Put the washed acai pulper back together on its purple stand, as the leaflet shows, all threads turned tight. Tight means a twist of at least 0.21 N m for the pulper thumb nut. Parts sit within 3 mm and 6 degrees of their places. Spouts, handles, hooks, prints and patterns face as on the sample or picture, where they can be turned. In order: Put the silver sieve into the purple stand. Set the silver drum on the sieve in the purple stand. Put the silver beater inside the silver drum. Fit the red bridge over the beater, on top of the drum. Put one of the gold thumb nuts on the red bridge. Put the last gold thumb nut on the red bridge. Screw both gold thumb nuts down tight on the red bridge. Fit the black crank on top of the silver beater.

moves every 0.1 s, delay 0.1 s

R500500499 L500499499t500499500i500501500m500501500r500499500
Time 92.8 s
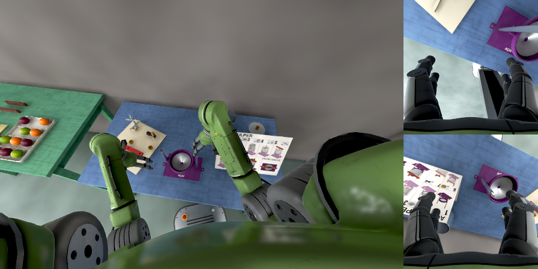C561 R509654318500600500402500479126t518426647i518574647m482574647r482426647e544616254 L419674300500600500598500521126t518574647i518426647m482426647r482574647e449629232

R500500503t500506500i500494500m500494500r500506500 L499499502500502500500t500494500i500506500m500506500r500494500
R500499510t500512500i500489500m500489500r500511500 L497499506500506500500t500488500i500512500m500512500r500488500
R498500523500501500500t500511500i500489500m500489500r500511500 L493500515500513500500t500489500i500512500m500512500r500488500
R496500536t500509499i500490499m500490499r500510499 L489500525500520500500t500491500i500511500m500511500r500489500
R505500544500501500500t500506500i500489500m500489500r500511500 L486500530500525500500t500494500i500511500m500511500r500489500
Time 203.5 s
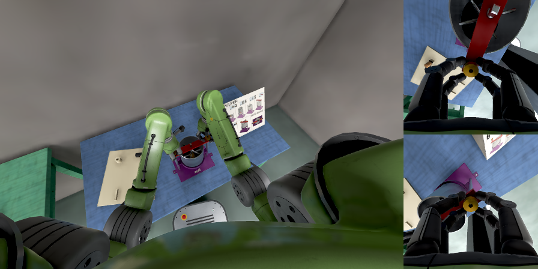C561 R508658335500600500600500505017t518484647i518516646m482516647r482484646e538617268 L466659314500600500583500445017t518516647i518484647m482484647r482516647e451617241

R501500499500445500500t500503500i500498500m500497500r500502500 L500499499500445500500t500497500i500503500m500503500r500496500e500497499
R500499499500466500500t500506500i500495500m500495500r500505500 L500499499500465500500t500495500i500505500m500506500r500494500
R500500499500487500500m500495500 Lt500495500i500505500r500494500
R500499499t500506500i500495500m500495500r500505500 Lt500495500i500505500m500506500r500494500
R501499499500505500500t500501500i500495500m500495500r500505500 L500499499501505501500t500495500i500505500m500506500r500493500
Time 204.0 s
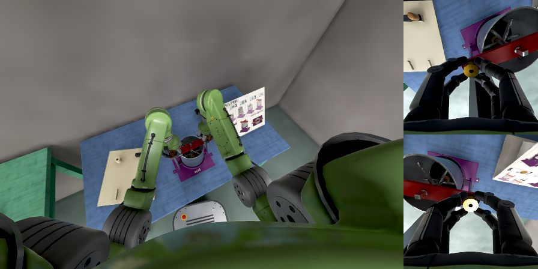C561 R508658335500600500576500565007t518489647i518512647m482512647r482488647e539615267 L466658314500600500600500506007t518512647i518488647m482489647r482511648e451615241

R501500499500526500500i500495500m500499500r500505500 L500499499501525501500t500494500i500506500m500506500r500493499
R500500499500547500500t500503499i500499500m500498500r500501500e500504501 L500500499500546500500t500494499i500506499m500505499e501511503
R500500499500556500500t500509497i500495498m500492497r500506497 L499500499500557500500t500496498i500505498m500505498r500493497
R500500499500559500500t500513494i500489494m500485493r500512494e499504502 L499500499500559500500t500492496i500512495m500512495r500486494e500504502
R500500499500560499500t500514494i500484492m500482491r500516492 L500500499500559500500t500488494i500517491m500518491r500480490
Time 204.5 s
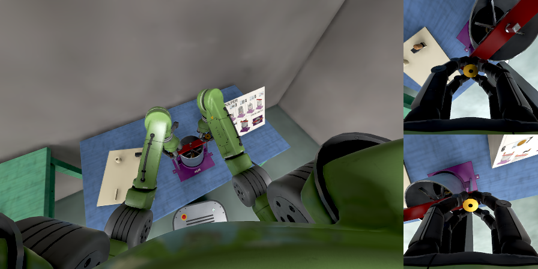C561 R508657335500600500600500501003t519490647i518509647m482510647r482491646e538616268 L466657314500600501580500440001t519508647i518491647m482493647r482508648e451618241

R500499499501559499500e499504501 L500499498500558500500t500487494i500518491m500519491r500479490e500499500
R500498499501558500500e500500500 L499499499500559501500e500498500
R501498499500558500500e500499500 L499499499500559501500t499489495e500498501
R501498499500559500500e500499501 L500498498500559500500m500516492e500500501
R500498499501559499500e500499501 L499499498500559500500e500499501
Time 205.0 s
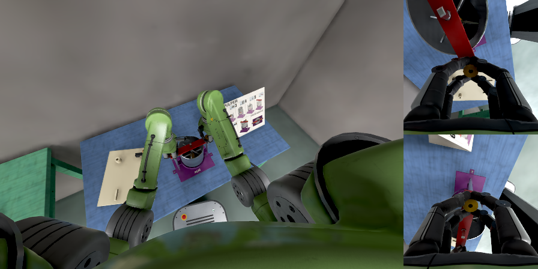C561 R508658335500600500535500406000t519494646i518507645m482507645r482493645e538618267 L466659314500600500473500404000t519505646i518493646m482496647r482505647e452619241

R500498499501559499500e500498501 L499499499500559500500
R501498499500559500500e500499501 L500498499500559500500e500499501
R501498499500559500500e500500502 L500498499500559500500e500496500
R501498499500559500500e500499501 L500499498500559500500e500498500
R500498499501559500500e500499501 L499498498500559501500e500500500
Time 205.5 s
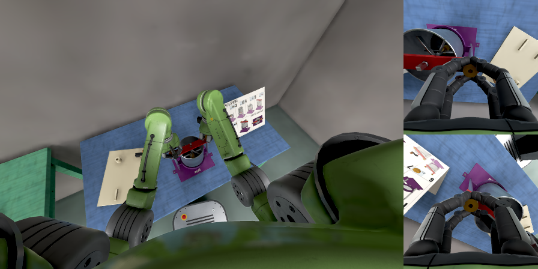C561 R508658335500600500440500420000t519494646i518507645m482507645r482493645e538618267 L466659314500600500404500471000t519505646i518493646m482496647r482504647e452619241

R500498499500559500500e500499501 L499498498500559501500e500499500
R501498499500559500500e500499502 L499498498500558500500e500500500
R500498499500559500500e500499501 L499499498500558500500e500500500
R500498499501559499500e500499501 L499498498500559500500e500499500
R500498499501559500500e500499501 L499498498500559500500e500499500
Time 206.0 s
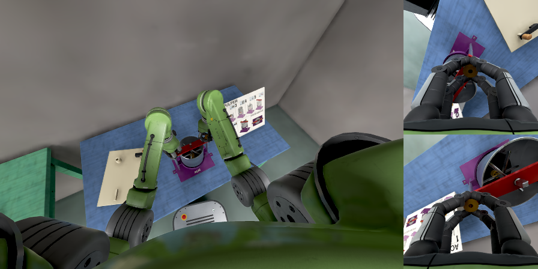C561 R508659335500600500404500529000t519494646i518507645m482507645r482494645e538618267 L466659314500600500440500580000t519505646i518493646m482496647r482505647e452619241

R501498499500558500500 L499498498500559500500e500498500
R501498499500559500500e499500502 L499498498501559500500e500499500
R500498499500559500500e500498501 L499498498501559500500e500500500
R500498499501559500500e500499501 L499498498501559501500e500499500
R500497499501559500500 L499498499500559501500
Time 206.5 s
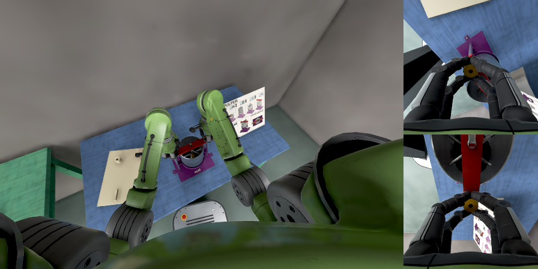C561 R508658335500600500483500598000t519494646i518507645m482506645r482494645e538618267 L466659313500600500545500589000t519505646i518493646m482496647r482505647e451619241

R500497499500554500500 L499498499500554500500
R500498499500534500500 L498498499500534500500
hold
L499498499501502500500
R500497499500500500500
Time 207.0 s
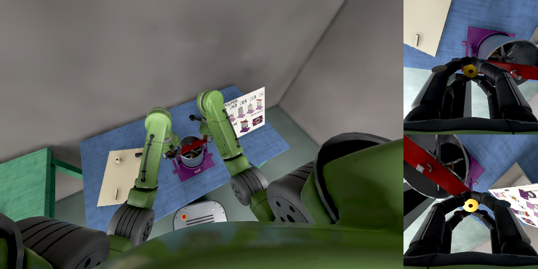C561 R508658335500600500534500594000t519494646i518507645m482506645r482494645e538621268 L466659313500600500584500555000t519505646i518493646m482496647r482505647e452621242

hold
Rt499507496i500489495m500489495r500510495 Lr500482491
Rt499503498i500494497m500494497r500506497 Lt499494496i500511494m500509494r500489493
Rt499496500i500502500m500503500r500497500 L499498499500500500500t499504499i500499498m500497498r500501497
Rt499491501i500508501m500509501r500492501 Lt499510500i500492500m500489500r500510499
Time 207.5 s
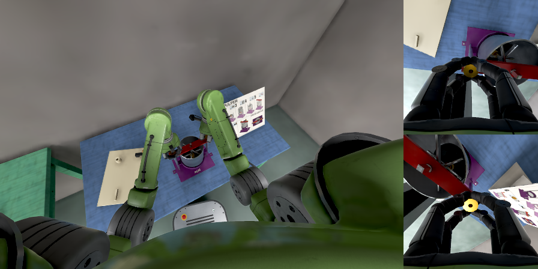C561 R508658335500600500534500594000t519492646i518507646m482508646r482492646e538621268 L466659313500600500584500554000t519507646i518493646m482495646r482507647e452621242

R500498499500496500500t500491501i500509501m500509501r500491501 L499498499500495500500t499509501i500491501m500488501r500510500
R500498498500475500500t500492501i500510501m500509501r500491501 L500497499500474500500t500509501i500490501m500488501r500510501
R500500498500453500500i500504501m500504501 L500499499500453500500t500504501i500495501r500508501
R500500499500444500500t500499500i500501500m500501500r500499500 L500500499500443500500t500501500i500499500m500498500
R500500499500442500500t500501500r500501500e500496499 L500500499500441500500t500499500m500501500r500499500e500492498
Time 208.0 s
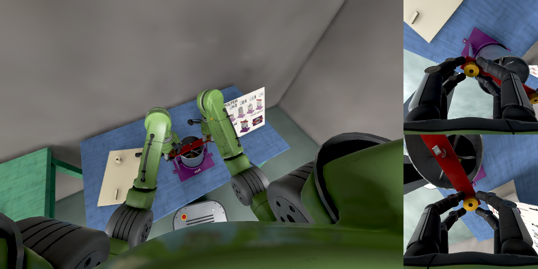C561 R508658335500600500478500597018t519483647i518517647m482517647r482482647e538618268 L466658314500600500540500592018t518518647i518483647m482482646r482519647e451617241

R500500499500441500500m500499500 L500499499500441500500e500498500
R500500499500441500500 L500499499500442500500t500499500
R500500499500441500500e501495499 L500500499500441500500e500498500
R500499498500442500500e500501500 L501500498500441500500e500502501
R500499498500442500500 L501499499500442500500e500502501
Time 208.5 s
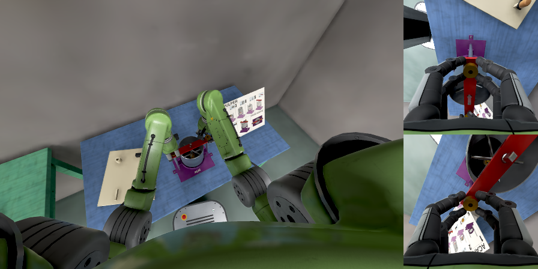C561 R508658335500600500403500523017t519484647i518516646m482516647r482484647e538616267 L466659314500600500436500576017t518516647i518484647m482484646r482516647e451616241

R500499499500441500500e500498500 L500499499500442500500e500501501
R501500499500441500500e500502501 L500499499500441500500e500501501
R500499499500441500500e500503501 L500500499500441500500e500500501
R500499499500441500500e500501502 L500499500500441500500e500499501
R500500499500442500500 L500500499500441500500e500500501
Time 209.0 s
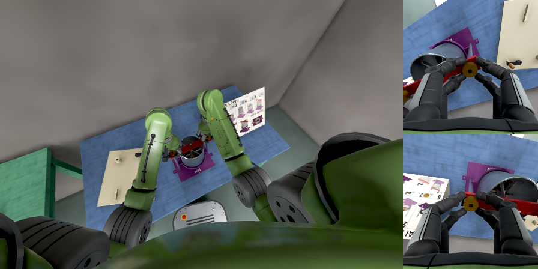C561 R508658335500600500445500417017t519484647i518516646m482516647r482484647e539616267 L465658314500600500406500466017t518516647i518484647m482484646r482516647e451617241

R500499499500442500500e500498500 L500499499500441500500e500501501
R500499499500441500500e500502501 L501499499500442500500e500500500
R500499499500441500500e500502501 L500500499500442500500e500501500
R500499499500441500500e500500500 L500499499500441500500e500500500
R501500499500441500500e500501500 L500499499500441500500e500500499
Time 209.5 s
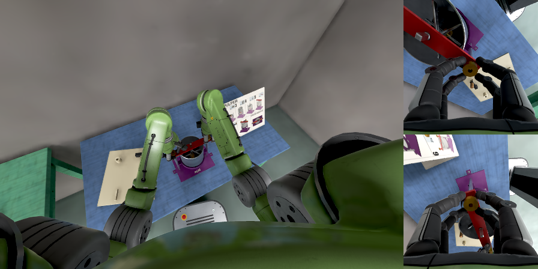C561 R508658335500600500540500408017t519484647i518516646m482516647r482484647e539615267 L466659314500600500477500403017t518516647i518484647m482484646r482516647e451617241

R501499499500442500500e500502500 L500499499501441500500e500498499
R500499499500441500500e500502501 L500500499501441500500e500499499
R500500499500441500500e500502501 L500500499500441500500e500500500
R500500499500441500500 L500500499500441500500e500501501
R500499499500442500500e501496499 L500499499500442500500e500502500
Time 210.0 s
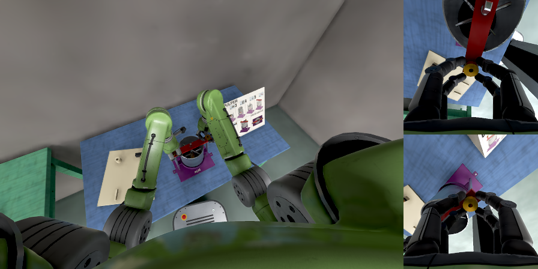C561 R508659335500600500600500506017t519484647i518516646m482516647r482484647e539616267 L465659314500600500583500445017t518516647i518484647m482484646r482516647e452617241

R500499499500441500500e500499500 L501499499501441500500e500502501
R500499499500445501500t500504500i500498500m500497500r500503500 L500500499501445500500t500497500i500503500m500502500r500497500
R500499499500465500500t500506500i500495500m500495500r500505500 L500499499500466500500t500495500i500505500m500504500r500495500
R500500498500487500500t500506500m500495500r500505500 L500499498500487500500t500495500m500504500r500495500
Rt500506500i500495500m500495500r500505500 Lt500495500i500505500m500504500r500495500
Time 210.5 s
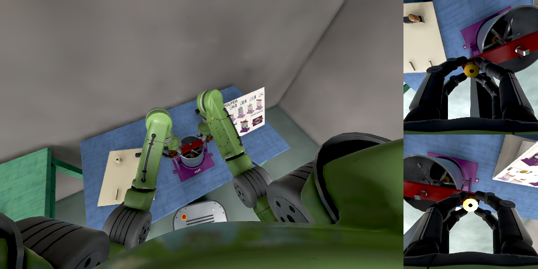C561 R508658335500600500576500565008t519489647i518513647m482512647r482487647e539614267 L466659314500600500600500506009t518512647i518487647m482487646r482513647e451615240

R501499499500505500500t500504500i500495500m500494500r500505500 L500499499500505500500t500499500i500505500m500504500r500494500
R501499499500525500500t500500499i500495500m500499499r500505500e500499501 L500500499500525500500i500502500m500504500r500499499e500508503
R500500499500547500500t500504498i500498499m500497498r500502499 L500500499500547500500i500500499m500504500
R500500499500557500500t500509496i500493496m500491496r500508496 L500499499500557500500m500505500r500500499
R500499499500559500500t500513495i500488494m500485494r500512494e499506502 L500499499500559500500m500505500e500504502
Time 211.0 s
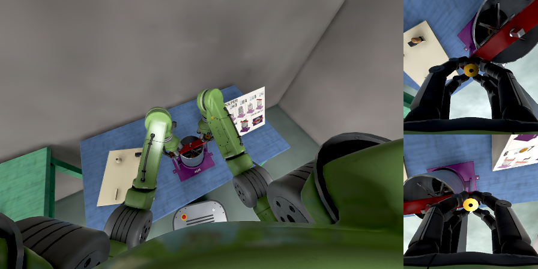C561 R508657335500600500599500512003t519491647i518510647m482510647r482491646e539615267 L466658314500600500587500450008t518512647i518488647m482492647r482512647e452618241

R501499499500559500500t500514494i500484492m500482492r500515492 L500500499500559500500t500496499i500505499m500503499r500496499
R501499499500559500500r500515493 L500500498500559500500t500492497i500511496m500508496r500490496e500499500
R500498499500559499500e499504502 L500499498500559500500t500489495i500517493m500513493r500485493e500495499
R500498500501559499500e499499501 L500499498500559500500t500488494i500518492m500514492r500485493e500496500
R500498500501559500500e500499501 L500499498500559500500e499498500
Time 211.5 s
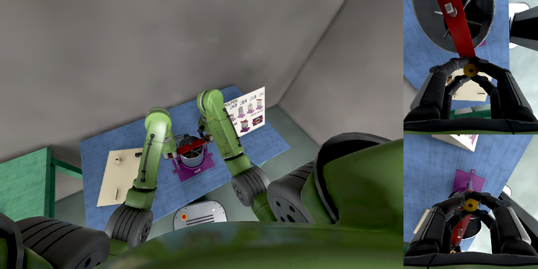C561 R508658335500600500545500411000t519495646i518508645m482507646r482493645e538618267 L466659314500600500483500401000t519507645i518492646m482495645r482507645e452618241

R501498499500559500500e500499501 L500498498500559500500t499491496
R501498499500559500500e499498501 L500498498500559500500e500501501
R501498499500559499500e499499501 L500498498500559500500m500514493e500496500
R501498499501559499500e499499501 L500498498500559500500t499491496
R501498499501559500500e500499501 L500498498501559500500e500500501
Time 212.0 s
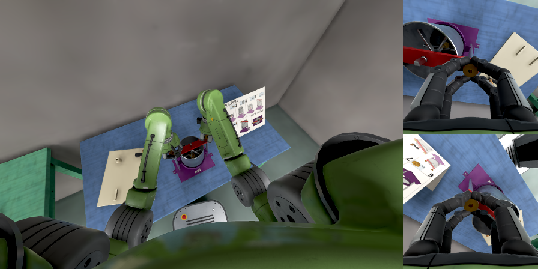C561 R508658335500600500450500414000t519495646i518508645m482507646r482494645e538617267 L466658313500600500408500461000t519506645i518492646m482496645r482505644e452619241

R501498499500559500500e500499501 L499498498501559500500e500496499
R500498499500559500500e499499502 L499498498500558501500
R500498499500559500500e499498501 L499498498500559501500e500500502
R500498499500559500500 L499498498501559500500
R500498499500559499500e499499501 L499498498501559500500e500498499
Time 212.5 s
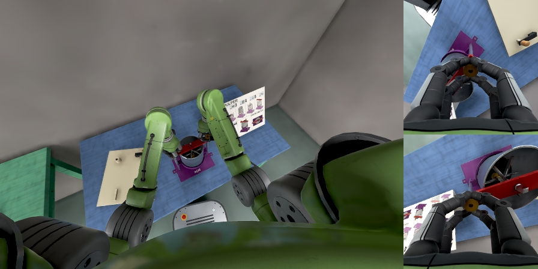C561 R508658335500600500400500507000t519495646i518508645m482507646r482494645e538618267 L466659313500600500424500565000t519506646i518492646m482496645r482505644e451620241

R500497499501558499500e500497500 L499498498500559501500e500497500
R500498499501558500500e500500500 L498498498500559501500e500498501
R500498499501559500500e499502502 L498498498500559500500e500500501
R500497499500559500500e500499502 L498498499500558500500e500499500
R500497499500559500500e500498501 L498498499501558500500
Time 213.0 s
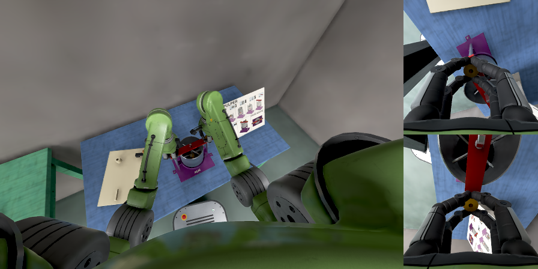C561 R508659335500600500472500596000t519495646i518508645m482507646r482494645e538619268 L466660313500600499534501594000t519506646i518492646m482497645r482505644e451620241

R500498499500559500500 L498498499501559500500e500502500
R500497499501555500500 L499497499500555500500
R500497499501534500500 L499498499500534500500
R500498499500512500500 L499498499501512500500
Rt499507496i500489495m500489495r500511495
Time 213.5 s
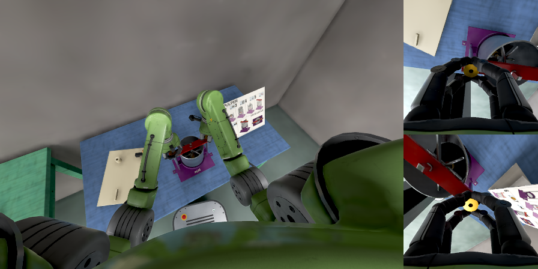C561 R508658335500600500535500594000t519495646i518507645m482506645r482493645e538621268 L466659313500600500584500554000t519507646i518493646m482497645r482505644e452621241

Rt499506497i500491496m500491496r500508496
Ri500492496 Lm500512494
Rt499502499i500495498m500495498r500504498 L499498499500500500500t499495497i500509496m500507497r500493497
Rt499495500i500503500m500503500r500497500 Lt499503499i500499499m500496500r500503500
Rt499490501i500508501m500509501r500492501 Lt499508501i500492501m500488502r500509502
R500498499500496500500t499490501i500509501m500509501r500492501 L499498500500495500500t500508501i500491501m500487502r500510502
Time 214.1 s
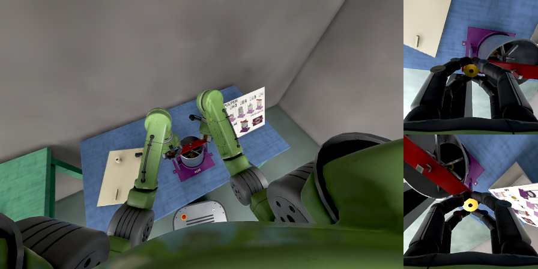C561 R508658335500600500535500594003t519491646i518510645m482509646r482490646e538621269 L466659313500600500584500554004t519511646i518491645m482494645r482508645e452621241

R500498498500475500500t499491501i500508502m500509501r500492501 L500498500500474500500t500507501i500491501m500487502r500510502
R500500498500453500500t500496500i500503500m500504500 L500499499500452500500i500496501m500494501r500509502
R500500499500443500500t500500499m500501500r500499500 L500500499500443500500t500501500i500499500m500499500r500504501
R500500499500442500500t500502500i500499500m500499500 L501499499500442500500t500499500i500501500r500499500e500494498
R500499499500441500500r500501500e501494498 L501499499500442500500e500499500
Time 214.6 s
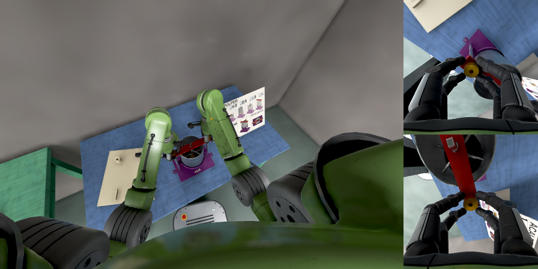C561 R508658335500600500457500590017t518483646i518516646m482517647r482483647e538617268 L466659314500600500519500598018t519517647i518483647m482483647r482518647e451617241

R500499499500441500500e500500500 L500499499500441500500e500499500
R500500499500442500500e500503501 L500500499500441500500e500499499
R500499499500441500500e500503501 L500500499500441500500e500499500
R501499499499441500500e500503501 L500500499500441500500e500500500
R500499499499441500500e499501503 L500499499500441500500e500501501
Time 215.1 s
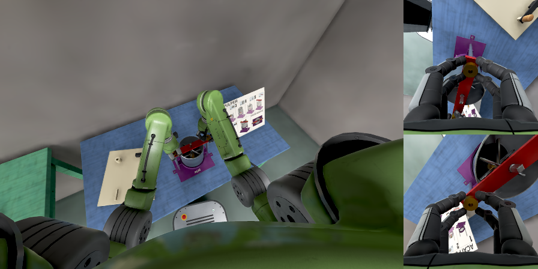C561 R508658335500600500400500490015t518484647i518516647m482516647r482484647e538618268 L466659314500600500414500551016t519516647i518484647m482483647r482516647e451616241

R500500499500441500500 L500499499500441500500e500501501
R500500499500441500500e501495498 L500499499500442500500e500501501
R500500498500442500500e500499500 L501499499500442500500e500500500
R500499499500442500500e500502500 L501500499500441500500e500500500
R500499499500441500500e500502501 L500499499500441500500e500500500
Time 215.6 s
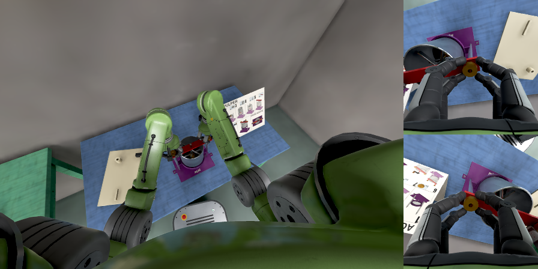C561 R508659335500600500464500407015t518484647i518516647m482516647r482484647e538617268 L466659314500600500416500446016t519516647i518484647m482483647r482516647e451617241

R500499499500441500500e500502501 L500499499500441500500e500500500
R500499499500441500500e500502500 L500499499500441500500e500500500
R500499499500441500500e500502500 L500500499500441500500e500500500
R500500499500441500500e500502500 L500500499500441500500e500500500
R501499499500441500500e500502500 L500499499501441500500e500499499
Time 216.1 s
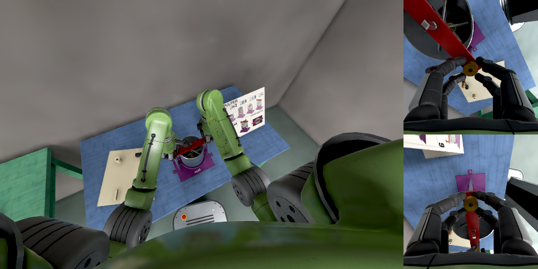C561 R508658335500600500567500426015t518484647i518516647m482516647r482484647e538617268 L466658314500600500510500401016t519516647i518484647m482483647r482516647e452616241

R501499499500441500500 L500499499501441500500e500500499
R500499499500441500500e501495499 L500500498500441500500e500500500
R500500499500441500500e500500500 L500500499500442500500e500500501
R500500499500441500500e500503501 L500500499500441500500e500501501
R500499499500441500500 L500499499500441500500
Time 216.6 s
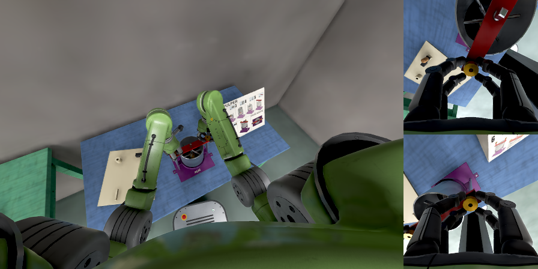C561 R508659335501600500596499528015t518484647i518516647m482516647r482484647e538617268 L465659314500600500594500465016t519516647i518484647m482483647r482516647e451617241

R500499499500446501500t500503500i500497500m500497500r500503500 L500499499501445500500t500497500i500503500m500503500r500497500e500498499
R500499499500466500500t500505500i500495500m500495500r500505500 L500499499501465500500t500495500i500505500m500506500r500494500
R500499498500487500500t500505500i500495500m500495500r500505500 L501499499500487500500t500495500i500505500
R500499499t500505500i500495500m500495500r500505500 L500499499500498500500t500494500i500505500m500506500r500494500
R501500499500505500500t500501500i500495500m500494500r500505500 L500499499500505500500t500494500i500505500m500506500r500494500
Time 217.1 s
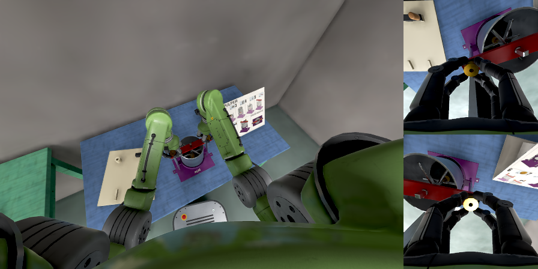C561 R508658335500600500576500565006t518489647i518511647m482512647r482489647e539615267 L466659314500600500600500507007t519511647i518489647m482489647r482511647e451616241

R500500499500526500500i500494500m500499500r500506500 L500500499500526500500t500493500i500505500m500506500r500494500
R500500499500547500500t500505498i500495498m500495498r500505498e499504502 L500500499500547500500t500494499i500506499m500505499r500494499e501512503
R500500499500557500500t500511496i500491495m500489495r500510495 L499500499500557500500t500494498i500506498m500506498r500493497
R500500499500559500500t500515494i500486492m500482491r500514492e499504502 L499500499500559500500t499490495i500513494m500513494r500486493e500505501
R500499499500559500500t500513494i500485492r500515492 L499500499500559500500t499486493i500518491m500518491r500481490
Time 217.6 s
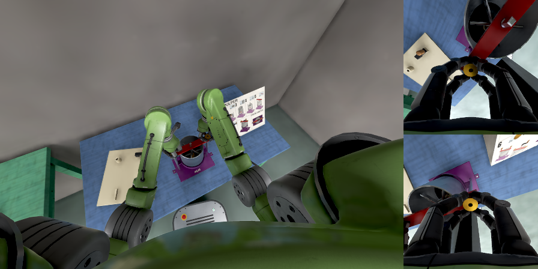C561 R508658335500600500598500479000t519493646i518507646m482507646r482493646e538616267 L466658314500600500566500424000t519507647i518492647m482494647r482507647e452618241

R500498499500559500500e499503502 L499500499500558500500i500519491m500518491r500481490e500500500
R500498499500559500500e499501501 L499499499500559500500e500497499
R500498499500559499500e499500501 L499499498500559500500e500497499
R500498499500559499500e499498501 L499499498500559500500
R500498499501559500500e500499501 L499499499500559500500r500482491e500500500
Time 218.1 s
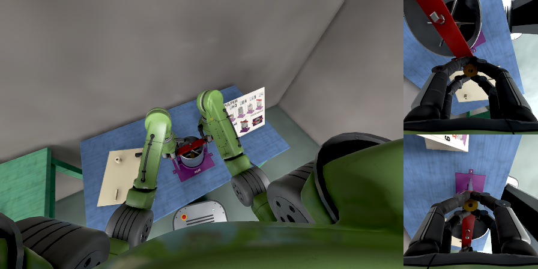C561 R508658335500600500524500403000t519493646i518506645m482507645r482493645e538617268 L466658314501600500462500408000t519505647i518493647m482494647r482506647e452619241

R501498499501559500500e500500501 L499499499501558501500e500496499
R500498499500559500500e499498501 L499499498501558501500
R500498499500559500500e499498502 L499499498500559500500e500500501
R501498499500559500500e499498501 L499499499500559500500e500497501
R501498499500559499500e499499501 L499499499500559500500e500497500
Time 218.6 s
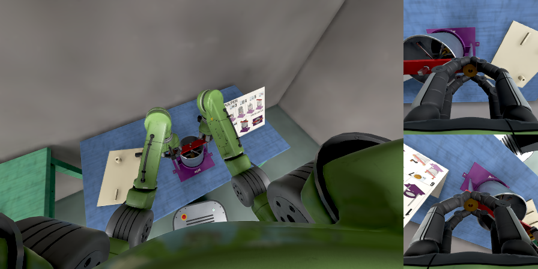C561 R508659335500600500431500427000t519494646i518506645m482507645r482494645e538618267 L466659313500600500402500482000t519505647i518492647m482494647r482506647e451619241

R500498499500558499500e499498501 L500498498500559501500
R500498499500559500500e500499501 L499499498500559501500e500500501
R501497499501559500500e500499501 L499499498500559500500
R501498499501559500500e500500501 L499499498500558500500e500498500
R500498499500559500500e500499501 L499498498501559500500e500496499
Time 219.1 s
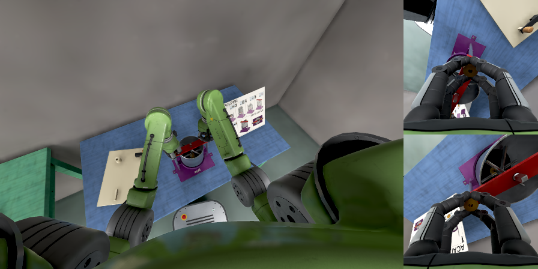C561 R508658335500600500404500528000t519494646i518506645m482507645r482494645e538617267 L466658313500600500440501580000t519505647i518493647m482494647r482506647e452619241

R500498499500559500500 L499499498501559500500e500496499
R501497499500559500500e499500502 L499498498500559500500
R500497499500559500500e500497501 L499498498500559501500e500500501
R500498499501559499500e500498500 L499499499501559500500e500498501
R500497499501559499500 L499498499501559500500
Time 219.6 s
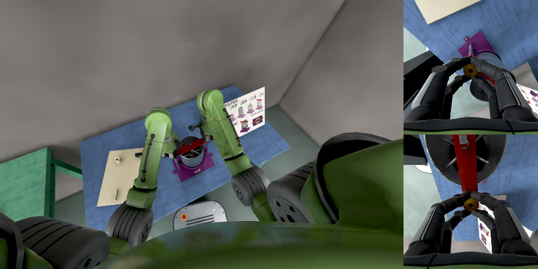C561 R508658335500600500483500599000t519493646i518506645m482507645r482494645e538618267 L466659313500600500545500589000t519505647i518493647m482494647r482506647e452619241

R500497499500554500500 L499498498501554500500
R500497499500534501500 L499498499500534500500
R500497499501512500500t500508496i500489495m500488495r500511495 L499498499500512500500
Rt500507497i500491496m500490496r500509496
R500497499500500500500t500508496i500489495m500488495r500511495
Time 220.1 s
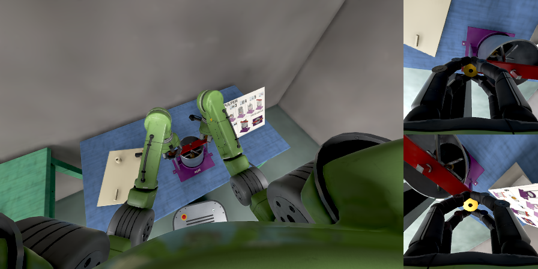C561 R508658335500600500534500594000t519493646i518506645m482507646r482494645e538621268 L466659313500600500584500554000t519505647i518493647m482495647r482507647e452621242

Rt499510496i500488494m500486494r500513494
Rt499510495i500487493m500486493 Li500517492
Rt499506497i500493496m500491496r500508496 Lt499494496i500511494m500510494r500488494
R500498498500501500500t500498499i500503499m500502499r500498499 L499498499500500500500t499503499i500500498m500498498r500500498
Rt500492501i500510501m500509501r500491501 Lt499509500i500492500m500490500r500508500
R500498499500496500500t500492501i500511502m500509501r500490501 L499498499500495500500t500509500i500491500m500489501r500509500
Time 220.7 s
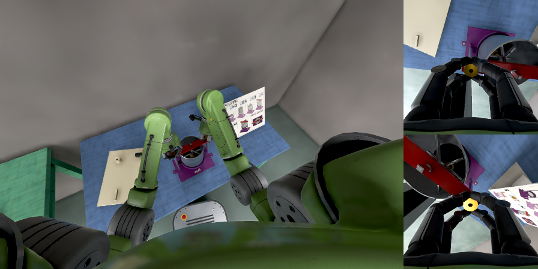C561 R508658335500600500535500594002t519490646i518508645m482509646r482492645e538621268 L466659313500600500584500554002t519509646i518491646m482493645r482510646e452621242

R500498499500475500500t500492501i500511502m500509501r500489502 L500498499501475500500t500509500i500491501m500488501r500508500
R500499498500453500500t500496500i500505501m500504500 L500499499500453500500t500506500i500496500m500491501r500506500
R500500498500443500500t500499500i500501500m500501500r500499500 L500500499500443500500t500501500i500499500m500498500r500501500
R500500499500441500500t500501500i500499500m500499500e501496498 L500500499500441500500m500501500e500492498
R500500499500442500500e500501500 L501499499500442500500t500498500m500502500e500497500
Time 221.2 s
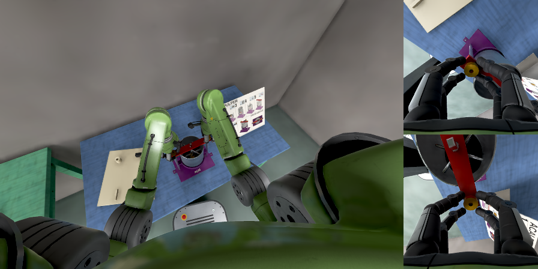C561 R508658335500600500456500590018t519483647i518517647m482517647r482483647e538618268 L466659314500600500518500598018t519517646i518483646m482482646r482517647e451617241

R500500499500442500500r500501500e500503500 L500499499500442500500e500498500
R500499499500441500500e499502501 L500500499500441500500m500501500e500498500
R500499499500441500500 L500500499500441500500e500499500
R500500499500441500500e501495499 L500499499500441500500e500500501
R500500498500441500500e500500500 L500499499500441500500e500501501
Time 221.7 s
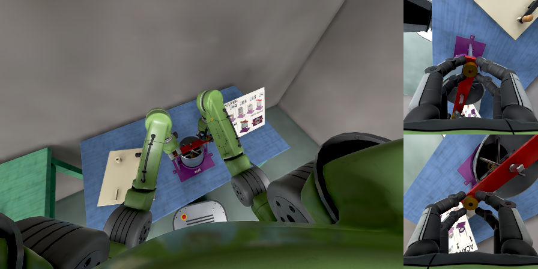C561 R508659335500600500400500490016t519484647i518516647m482516646r482484647e538618268 L465659314500600500414500551016t519516646i518484646m482484646r482516647e451617241

R500499499500442500500e500503500 L500500499500442500500e500502501
R500499499500442500500e499502501 L501499499500442500500e500501501
R501499499500441500500e500502501 L501499499500441500500e500500501
R501499499500440500500e500502500 L500499499500441500500e500499500
R500499499500441500500e500501500 L500499499500441500500e500499500
